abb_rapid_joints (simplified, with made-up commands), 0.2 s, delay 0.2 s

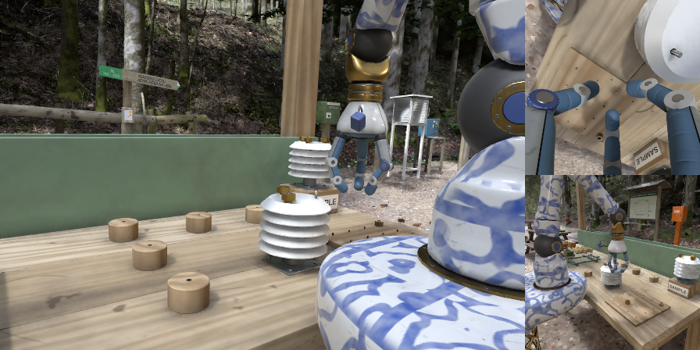R joints -23 6 -44 134 6 42 -31, 345 -102 145, 0 1 -100, 100 9 0, 36, tips 0 -25 146, 23 13 147, -22 13 147. Torso joints 521. Camera -109 438 266, 80 -57 -16, -58 -82 4
MoveAbsJ [-22.5,5.8,-44.0,134.1,6.5,42.0,-31.5], v10, fine, tool0;
g_MoveTo 35.6;
Set_thumb [0.0,-25.4,146.4];
Set_index [22.7,13.1,146.5];
Set_middle [-22.4,12.7,146.6];
Set_torso [520.6];

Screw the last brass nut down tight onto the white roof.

MoveAbsJ [-10.2,12.6,-39.7,134.6,13.7,36.2,-82.1], v300, fine, tool0;
g_MoveTo 35.5;
Set_thumb [0.0,-25.6,146.5];
Set_index [22.6,13.0,146.5];
Set_middle [-22.9,13.3,146.6];
